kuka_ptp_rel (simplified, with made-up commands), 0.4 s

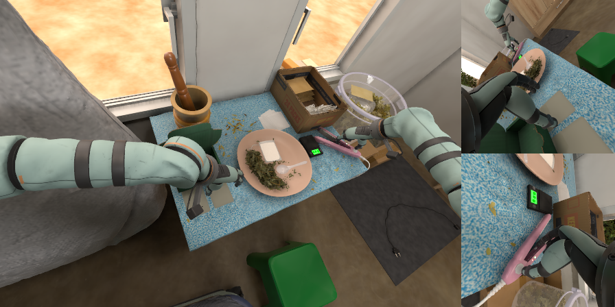R joints 34 75 -3 63 108 -70 -53, 575 -614 29, 1 -38 -93, 69 67 -27, 33, tips 12 8 105, 13 71 105, 5 36 62. L joints 106 31 -87 99 78 -48 30, 499 -124 60, -1 0 -100, -15 99 0, 67, tips 13 1 105, 18 -79 105, 4 -79 106. Torso joints 7. Base. Head -17 30. Camera 342 -29 534, 46 -26 -85, -25 -96 15

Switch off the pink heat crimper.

R: PTP_REL {A1 -0.70, A2 -1.07, A3 -0.94, A4 0.38, A5 -4.03, A6 5.01, A7 6.37}
R: GRIP(33.3)
L: PTP_REL {A1 0.06, A2 -0.23, A3 -0.04, A4 -0.38, A5 0.27, A6 0.00, A7 -0.23}
